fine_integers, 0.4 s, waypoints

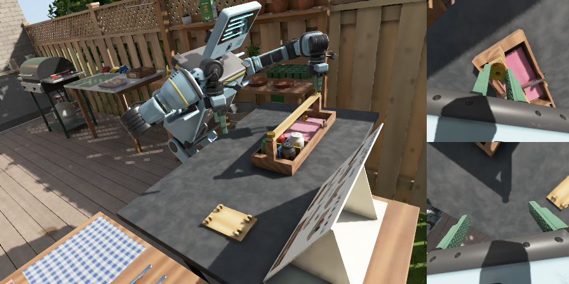R 388 -329 1014, 0 -1 -100, 77 -64 1, 110. L 541 239 972, -1 0 -100, 71 -70 -1, 28. Base. Camera 990 -1011 1425, -61 64 -47, 77 62 -17
38815,-32871,101398,28358,13306,-8,10965,54098,23923,97247,-28930,-12122,108,2807,0,0,0

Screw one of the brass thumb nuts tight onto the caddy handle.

38814,-32878,101395,28358,13306,-7,10965,54092,23940,96801,-28936,-12117,104,2195,1,-3,0
